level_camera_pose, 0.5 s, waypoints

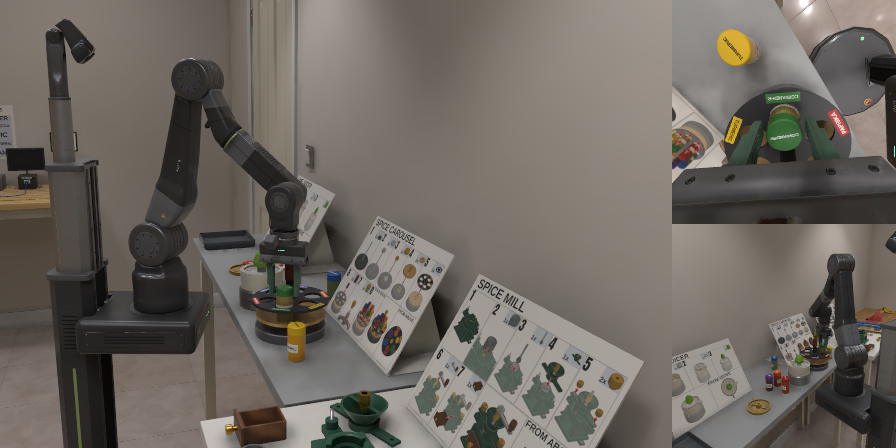R -116 508 1482, 0 100 0, -98 0 19, 50. Camera 641, 0 22 97, 100 -2 0
R471627621500600500402500519050

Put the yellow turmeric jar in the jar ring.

R471623620499600500402499519049
